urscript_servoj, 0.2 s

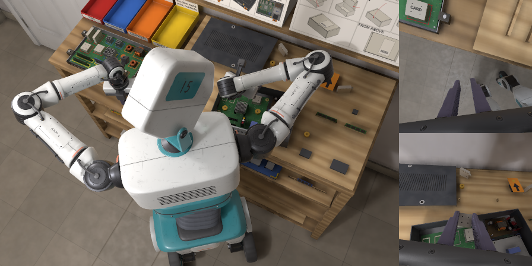R joints 100 54 -114 138 -129 104 133, 410 -324 106, 44 -50 -74, -75 -66 0, 31. L joints 111 40 -113 111 -78 76 51, 421 170 107, 0 0 -100, -25 -97 0, 26. Torso joints 378. Base. Camera -433 -78 1448, 45 1 -89, -18 -98 -10
servoj([1.7399, 0.9359, -1.9864, 2.4080, -2.2448, 1.8227, 2.3152]) # right
rq_move(193) # right
servoj([1.9426, 0.7022, -1.9807, 1.9334, -1.3548, 1.3269, 0.8903]) # left
rq_move(204) # left
set_torso([0.378])
set_base([0.000, 0.000, 0.0000])

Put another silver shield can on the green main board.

servoj([1.7037, 0.8417, -1.9583, 2.4211, -2.2317, 1.8337, 2.3551]) # right
rq_move(255) # right
servoj([1.9433, 0.7013, -1.9799, 1.9347, -1.3540, 1.3272, 0.8925]) # left
